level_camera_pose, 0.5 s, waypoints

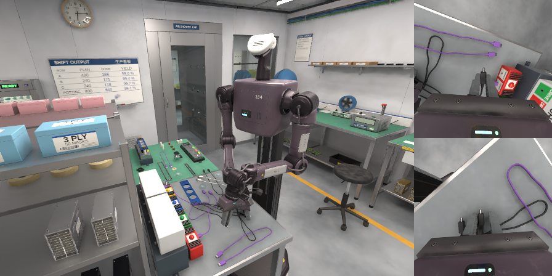R 205 775 834, 25 97 -3, -13 0 -99, 26. L 68 665 682, -22 96 -15, -76 -27 -59, 12. Base. Camera 790, -1 36 93, 100 2 0
R551694458525597497487500401026 L517666421478596485424473441012 B500500500

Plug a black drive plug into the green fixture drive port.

R549694459525597497487500401000 L517666421478596485424473441000
